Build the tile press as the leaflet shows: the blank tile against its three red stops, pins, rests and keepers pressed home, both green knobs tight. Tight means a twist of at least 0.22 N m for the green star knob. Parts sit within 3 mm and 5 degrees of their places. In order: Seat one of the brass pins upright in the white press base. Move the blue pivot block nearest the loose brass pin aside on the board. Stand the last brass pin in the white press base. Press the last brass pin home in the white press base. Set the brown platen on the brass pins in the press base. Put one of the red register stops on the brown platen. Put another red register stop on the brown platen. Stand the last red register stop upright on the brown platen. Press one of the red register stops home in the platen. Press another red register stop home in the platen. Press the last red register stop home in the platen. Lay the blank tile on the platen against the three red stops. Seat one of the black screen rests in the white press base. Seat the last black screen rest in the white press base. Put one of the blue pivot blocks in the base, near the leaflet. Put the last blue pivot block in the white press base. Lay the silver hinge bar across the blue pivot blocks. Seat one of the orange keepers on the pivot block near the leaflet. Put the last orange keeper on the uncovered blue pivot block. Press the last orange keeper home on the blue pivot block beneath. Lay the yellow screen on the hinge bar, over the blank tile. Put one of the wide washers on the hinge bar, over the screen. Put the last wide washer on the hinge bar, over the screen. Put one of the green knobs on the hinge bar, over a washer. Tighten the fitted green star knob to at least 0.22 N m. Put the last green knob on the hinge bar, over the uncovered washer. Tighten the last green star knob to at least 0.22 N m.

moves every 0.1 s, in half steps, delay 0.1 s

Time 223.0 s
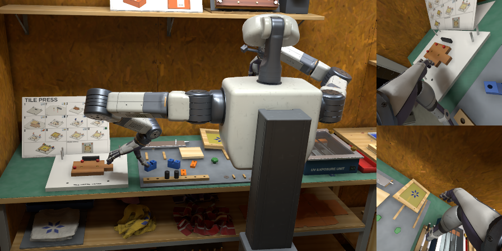C521 R580607706500600500487500599096t515488623i521606624m504606625r487607622l472604602e653590652 L442690640500600500598500480096t515537607i521370607m504370608r488369604l469375583e424599575

B501464511
B501473508
B500483505
hold
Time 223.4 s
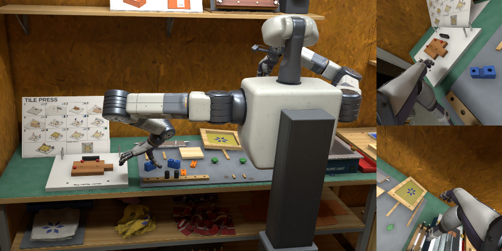C521 R590607709500600500484500599096t515488623i521606624m504606625r487607622l472604602e665590658 L454690638500600500598500483096t515537607i521370607m504370608r488369604l469375583e440599573

hold
hold
L511496517500508500500t500492507i500513510m500512510r500512510l503510511 B500499500
L530490536500518500500t500488509
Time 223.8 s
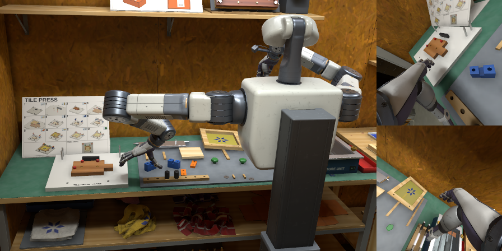C521 R589607708500600500484500599096t515488623i521606624m504606625r487607622l472604602e667590658 L453690638500600500598500483096t515537607i521370607m504370608r488369605l469375583e441599573

L550486560500530500500t500489508i500509507m500511509r500511509l502506507
L559488573501536502500t500493505m500502502l500503503
L561492581501540502500t500502499i500501501m500500499r500502501
L563496580500540500500t500505496i500502501m500501500e520502568
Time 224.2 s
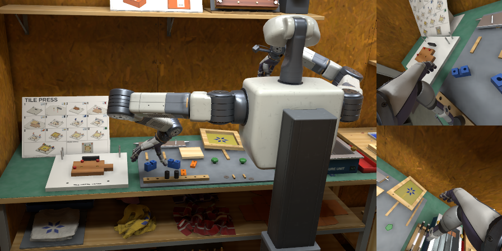C521 R590607709500600500484500599096t515488623i521606624m504606625r487607622l472604602e667590658 L463688650499600500593501463096t515524617i521381616m504381618r488382615l472384594e443600580

L563500577500540500500t500501499e521500566
L567500580500542500500t500498501e523498565
L565500581501542502500
L566500583501542502500t500498501
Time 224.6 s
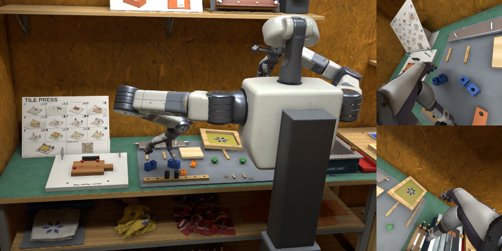C521 R590607709500600500484500599096t515488623i521606624m504606625r487607622l472604602e667590658 L476688665499600500579500439096t515526615i521383617m504382618r488382615l471385594e447600593

L564502582500540500500t500496502i500503502m500502501
R499500498 L564506582500540500500t500499500i500500501m500500501
L564506582500540500500t500499500i500499500e540504563
L565508581500542500500m500499500e541500560
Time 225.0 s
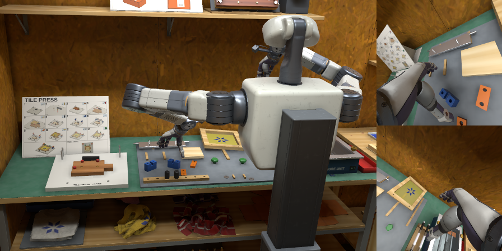C521 R590607709500600500484500599096t515488623i521606624m504606625r487607622l472604602e667590658 L488688681499600500560501420096t515523617i521384618m504383619r488382615l471385594e453601604

L565510581502540499500e544504558
L564514579503540501500e544506554
L561518576503540501500
L556520572501538502500
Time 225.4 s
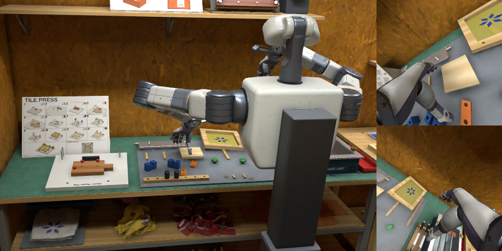C521 R590607709500600500484500599096t515488623i521606624m504606625r487607622l472604602e667590658 L501691696498600500536501407096t515523616i521383618m504382619r488382615l471385594e461602616

L547518559500530500500
L534516543500522500500
L518510522502512499500
hold
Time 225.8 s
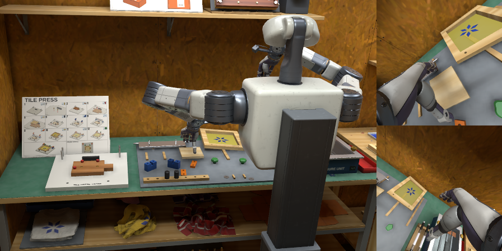C521 R590607709500600500484500599096t515488623i521606624m504606625r487607622l472604602e667590658 L509694707498600500517501401096t515523616i521383618m504382619r488382615l471385594e470604624

hold
hold
hold
hold
L501512502
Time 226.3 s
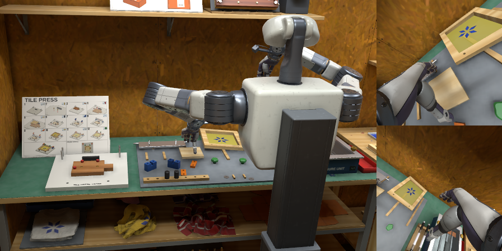C521 R590607709500600500484500599096t515488623i521606624m504606625r487607622l472604602e667590658 L509694707498600501516502401096t515523616i521383618m504382619r488382615l471385594e470605625

L501524502
L501530502
L498526501e510510506
L500522500
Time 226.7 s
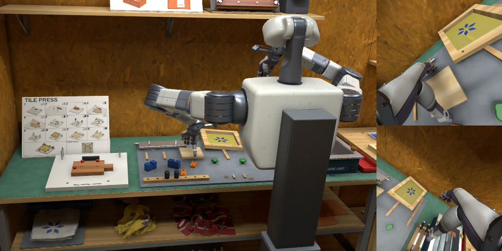C521 R590607709500600500484500599096t515488623i521606624m504606625r487607622l472604602e667590658 L510698708498600501517501401096t515523616i521383618m504382619r488382615l471385594e472607625

L500520500
hold
hold
hold
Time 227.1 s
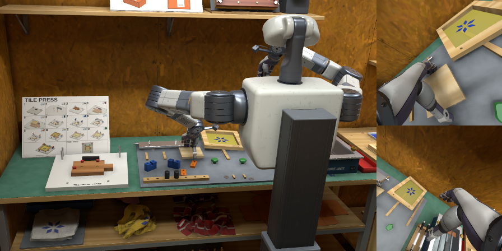C521 R590607709500600500484500599096t515488623i521606624m504606625r487607622l472604602e667590658 L510702708498600501516502401096t515523616i521383618m504382619r488382615l471385594e473609626

L500500500t500498502i500506504m500506503r500505503l500505504
Lt500496503
Li500507504m500506503r500505503l500505504
Li500505503m500504503r500504503l500504503
Lt500498501m500503502r500504502
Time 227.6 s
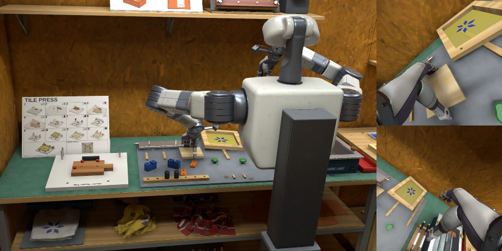C521 R590607709500600500484500599096t515488623i521606624m504606625r487607622l472604602e667590658 L510702708498600501517502401096t515519619i521389622m504389622r488387618l471390598e473609626

Li500502501
Lt500497501i500503501r500504502l500503502
Lt500496501i500505502m500501500r500507502l501506504
Lt500490503i500507503m500503501
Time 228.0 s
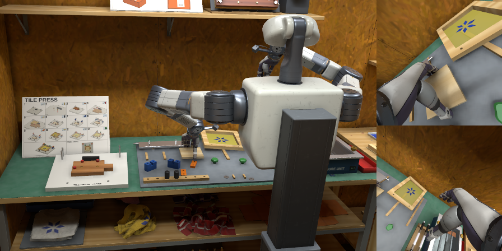C521 R590607709500600500484500599096t515488623i521606624m504606625r487607622l472604602e667590658 L510701708498600501517502401096t515517620i521392623m504391624r488392621l471394601e473609626

Lt500486504i500510503m500504501r500503501
Lt500484504i500511504m500504501r500503501
L500502500498500501500t500476504i500515504m500506500r500505501
Li500516504
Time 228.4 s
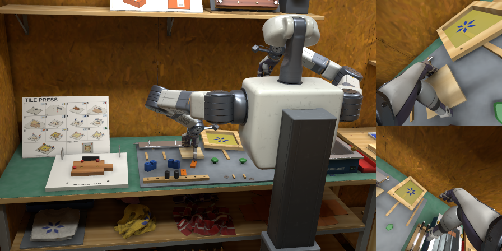C521 R590607708500600500484500599096t515488623i521606624m504606625r487607622l472604602e667590658 L510701708498600501517501401096t515514621i521392623m504393625r488394621l472398604e473609626

Lt500474504i500519505m500508501l500501501
Lt499474504
hold
Lm500506501
hold
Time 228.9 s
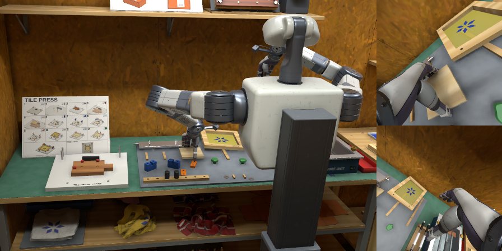C521 R590607708500600500484500599096t515488623i521606624m504606625r487607622l472604602e667590658 L510701708498600501517502401096t516515622i521394624m504395625r488395621l473401605e473609626

L500500500
L500492500
L500482500
L500472500t498473503r501505501
L485462497t497475503i499516504
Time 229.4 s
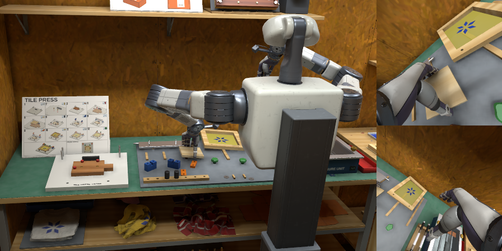C521 R590607709500600500484500599096t515488623i521606624m504606625r487607622l472604602e667590658 L510699708498600501517501401096t516514622i521394624m504394625r488394621l473401605e473608626

L456452494t497478503i499515504
L424450488e454460465
L400456483e445462452
L388466476t497476503i499516504m501508501r500507502e443468444
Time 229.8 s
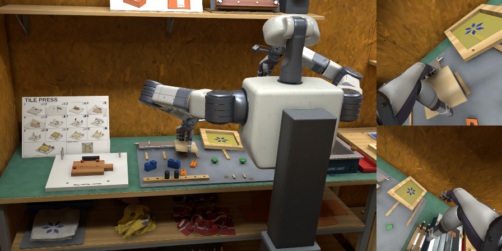C521 R590607709500600500484500599096t515488623i521606624m504606625r487607622l472604602e667590658 L500690706498600501516501401096t515514622i521394624m504394625r488394621l473401605e467602622

L383474471e448472439
L384476469e453474441
L382482465e458478441
L382490461e460486442
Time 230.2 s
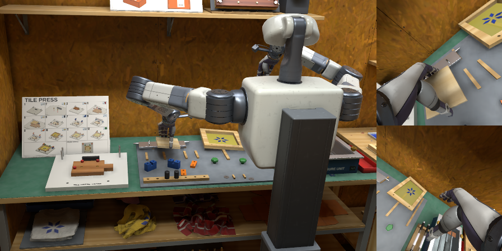C521 R590607709500600500484500599096t515488623i521606624m504606625r487607622l472604602e667590658 L477685701498600501516501401096t515514622i521394624m504394625r488394621l473401605e457596611

L382488461e463494434
L385492457e465502435
L385494450
L390498445
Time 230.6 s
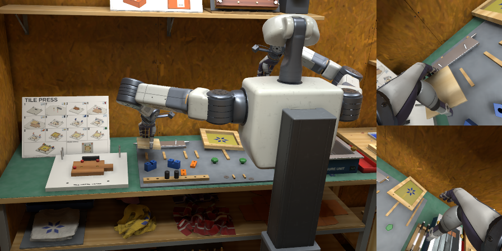C521 R590607709500600500484500599096t515488623i521606624m504606625r487607622l472604602e667590658 L455683693498600501517501401096t515514622i521394624m504394625r488394621l473401605e449595598

L389496443
L390498443
L395502438
L396506433
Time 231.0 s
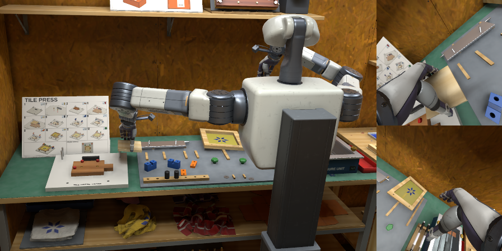C521 R590607709500600500484500599096t515488623i521606624m504606625r487607622l472604602e667590658 L433683682498600501517501401096t515514622i521394624m504394625r488394621l473401605e444596587

L397506430t496477503i500517504r501507502
L400508426
L403512424
L407520422500500500500
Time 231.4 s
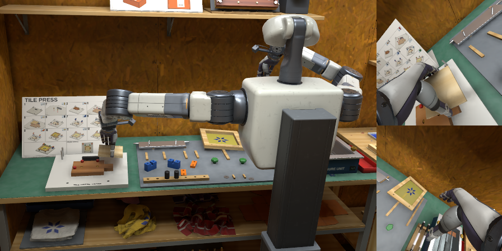C521 R590607709500600500484500599096t515488623i521606624m504606625r487607622l472604602e667590658 L414685668498600501517501401096t514514622i521394624m504394625r488394621l473401605e442599576

L410526423
L424530434t499477503
L444532450
L471524470
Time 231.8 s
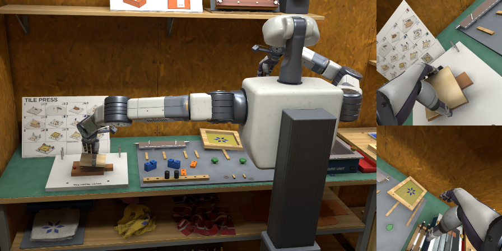C521 R590607708500600500484500599096t515488623i521606624m504606625r487607622l472604602e667590658 L397690654498600501517501401096t514514622i521394624m504394625r488394621l473401605e442603571

L489514488
hold
hold
L500500500
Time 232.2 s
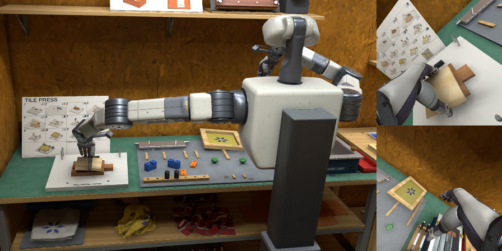C521 R590607709500600500484500599096t515488623i521606624m504606625r487607622l472604602e667590658 L395692651498600501517501401096t514514622i521394624m504394625r488394621l473401605e442605571

hold
Lt500478503i498517504
hold
hold
